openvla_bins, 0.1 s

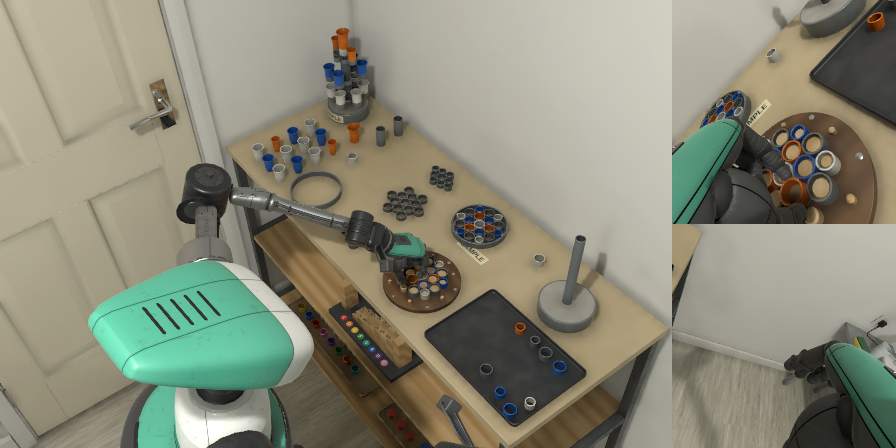R 276 415 1152, 8 70 71, 97 -22 11, 96, tips 15 -12 123, 21 106 124, 4 106 125, -13 107 122, -28 104 102. L 178 121 1758, 13 69 71, -94 32 -14, 14, tips 15 -25 125, 15 -64 126, 7 -45 65, -10 -41 58, -21 -41 52. Base. Camera 1395, -8 -70 -71

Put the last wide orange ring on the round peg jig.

128 128 128 128 128 128 255 128 128 128 128 128 128 128 128 128 128 128 128 128 128 128 128 128 128 128 128 128 45 128 129 128 128 127 128 128 128 128 128 128 128 128 128 128 128 128 128
